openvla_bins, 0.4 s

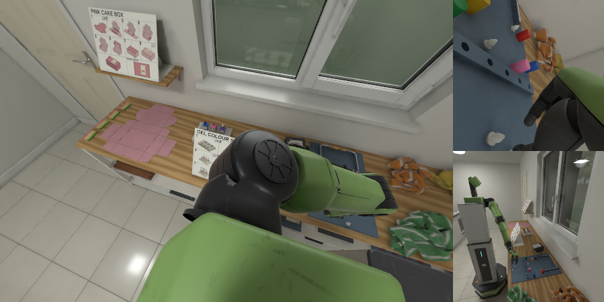R 580 308 740, 41 76 51, 80 -57 19, 15, tips 15 26 125, 16 67 125, 7 44 74, -10 41 66. Base. Head -72 56. Camera 1604, 0 -56 -83

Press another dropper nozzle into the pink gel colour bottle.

128 130 132 128 118 133 39 128 128 128 128 128 128 128 128 128 128 128 128 128 128 128 128 128
